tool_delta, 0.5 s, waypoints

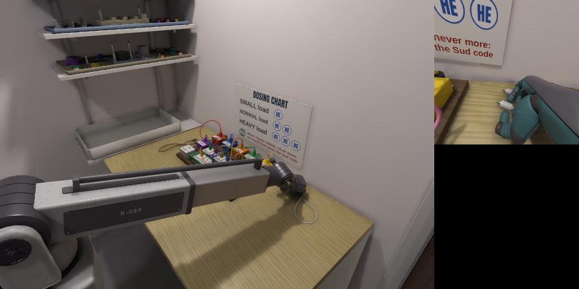R 299 696 827, -11 89 43, 97 0 24, 6, tips 17 29 104, 18 66 105, 7 36 86, -9 32 78, -18 32 70. Base. Camera 693, -1 49 87, 100 3 0

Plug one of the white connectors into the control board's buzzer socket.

R499503503500500500494t503523490i504479488m500497494r500498494l502499494 B500500500
